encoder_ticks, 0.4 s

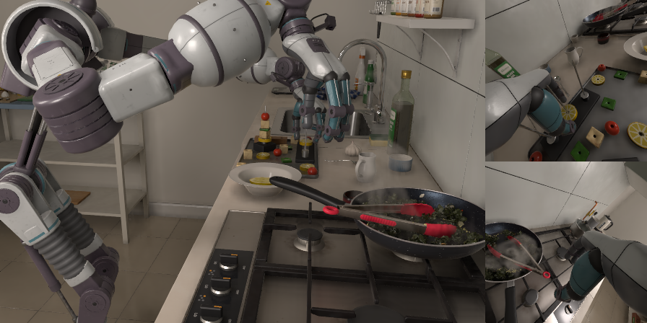R joints 75 74 -31 102 43 -115 80, 627 -655 269, -3 -1 -100, 25 -97 1, 76, tips 21 10 153, 30 106 155, 5 106 155. L joints 98 35 -82 86 86 -52 5, 800 7 60, -13 -12 -98, -68 73 0, 33, tips 21 -21 154, 21 -94 155, 9 -54 91. Torso joints 489. Base. Camera 355 -1470 480, 14 94 -32, 99 -15 0
2901,2886,1690,3211,2541,737,2953,76,21,10,153,30,106,155,5,106,155,3162,2441,1118,3030,3026,1457,2104,33,21,-21,154,21,-94,155,9,-54,91,489,0,0,2048

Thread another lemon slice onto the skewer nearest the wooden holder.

2899,2887,1689,3211,2541,739,2954,76,22,10,153,30,107,155,5,106,155,3219,2446,1136,3046,3059,1403,2125,32,21,-21,154,21,-94,155,9,-54,92,490,0,0,2048
